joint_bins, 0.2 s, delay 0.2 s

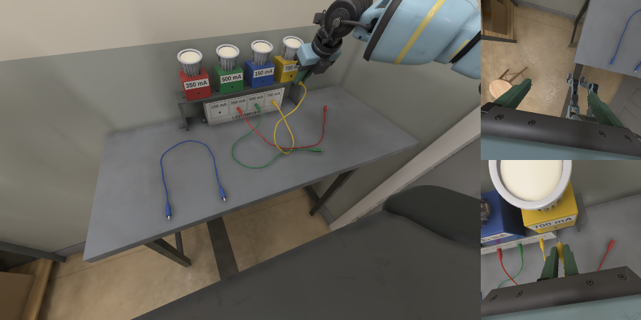R joints 139 56 -105 83 -93 69 -151, 657 -405 995, 46 -1 -89, -1 -100 1, 11. L joints 19 120 43 119 -49 99 -134, 350 328 1135, 0 0 -100, 0 -100 0, 110. Torso joints 368. Base. Head -20 51. Camera 199 -26 1263, 59 -22 -78, -35 -94 0

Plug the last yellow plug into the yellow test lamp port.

126 125 129 123 129 127 126 0 128 128 128 128 128 128 128 255 128 128 128 128 128 128
